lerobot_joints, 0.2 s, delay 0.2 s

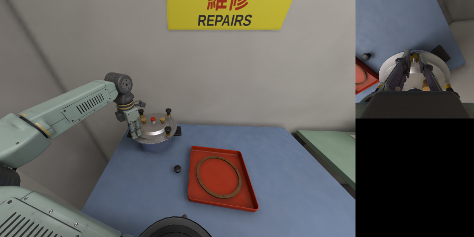R joints -78 111 81 103 68 93 18, 664 185 156, 0 0 -100, 71 71 0, 19. Torso joints 618. Base. Camera 242 -4 560, 79 -4 -61, -5 -100 0
{"j1.pos": -78.1, "j2.pos": 110.6, "j3.pos": 81.4, "j4.pos": 103.0, "j5.pos": 68.0, "j6.pos": 93.1, "j7.pos": 17.8, "grip.pos": 16, "t1.pos": 617.6, "forward.pos": 0.0, "left.pos": 0.0, "turn_left.pos": 0.0}

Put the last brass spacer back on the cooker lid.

{"j1.pos": -78.1, "j2.pos": 110.5, "j3.pos": 81.4, "j4.pos": 103.1, "j5.pos": 68.1, "j6.pos": 93.0, "j7.pos": 17.8, "grip.pos": 29, "t1.pos": 617.5, "forward.pos": -0.1, "left.pos": 0.0, "turn_left.pos": 0.0}
